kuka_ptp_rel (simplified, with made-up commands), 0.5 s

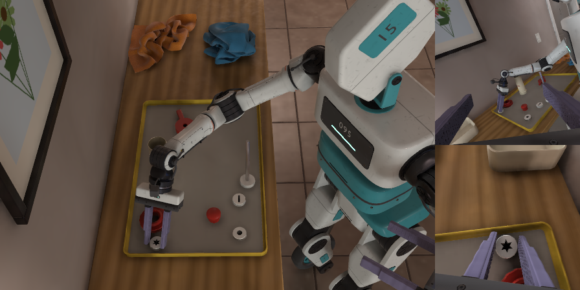R joints 54 25 -43 70 -120 71 -19, 661 -140 34, 39 39 -83, 71 -71 0, 39. L joints -14 41 66 125 -40 91 -50, 274 297 356, 40 -92 -7, -90 -37 -25, 128. Torso joints 380. Base. Camera 825 652 1410, -28 -57 -77, -88 48 -4

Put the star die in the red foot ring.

R: PTP_REL {A1 3.01, A2 2.82, A3 -0.37, A4 9.50, A5 -12.77, A6 15.37, A7 38.36}
R: GRIP(0.3)
L: PTP_REL {A1 0.03, A2 0.07, A3 -0.02, A4 0.00, A5 0.00, A6 -0.05, A7 0.05}
